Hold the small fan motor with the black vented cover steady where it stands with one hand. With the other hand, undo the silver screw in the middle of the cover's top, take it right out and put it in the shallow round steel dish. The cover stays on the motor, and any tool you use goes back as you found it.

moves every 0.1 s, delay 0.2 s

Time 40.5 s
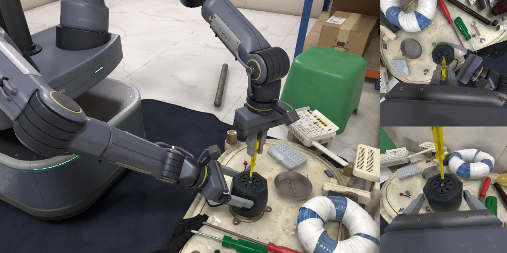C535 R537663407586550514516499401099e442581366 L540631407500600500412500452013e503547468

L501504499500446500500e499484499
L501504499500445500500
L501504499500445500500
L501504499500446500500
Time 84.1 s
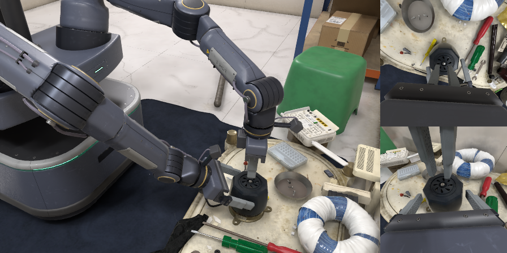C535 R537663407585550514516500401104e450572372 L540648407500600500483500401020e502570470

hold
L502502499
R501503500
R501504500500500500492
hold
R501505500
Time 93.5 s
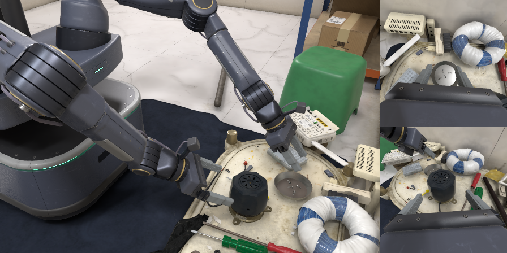C535 R521653402583554513515500401110e446557362 L579655428557576470454500411060e509571499

R477483480498499511500e495448505 L471467515500499501500
R487490487499500507500e499464509 L469475516
R494497494e500479507 L474485513500499500500
L483492509
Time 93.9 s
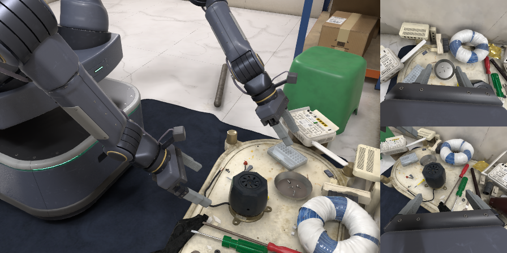C535 R507643391572568512516500401110e443534359 L570637433557576471454500411060e511557513

R501502500500500501500 L493497503
L499501500500500501500
hold
L501502500
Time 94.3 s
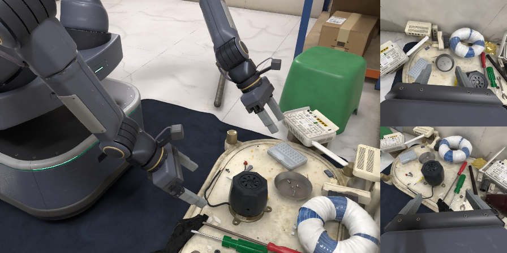C535 R506641389570571511516500401110e443530361 L561631437558576471455500411060e510552520

hold
hold
hold
hold
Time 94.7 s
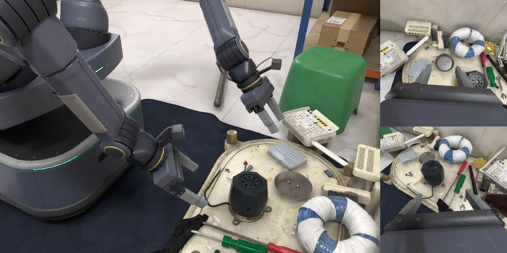C535 R506641389570571511516500401110e443530361 L561631437558577471455500411060e510552520

hold
hold
hold
hold
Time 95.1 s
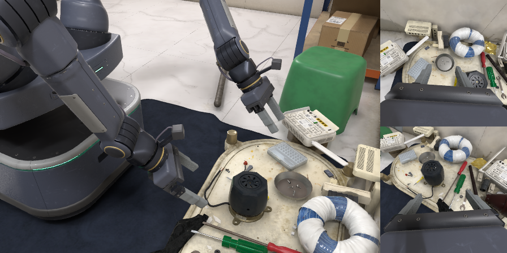C535 R506641389570571511516500401110e443530361 L561631437558577471455500411060e510552520

hold
hold
hold
hold
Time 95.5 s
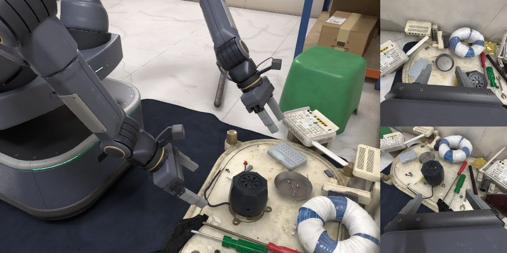C535 R506641389570571511516500401110e443530361 L561631437558577471455500411060e510552520

done
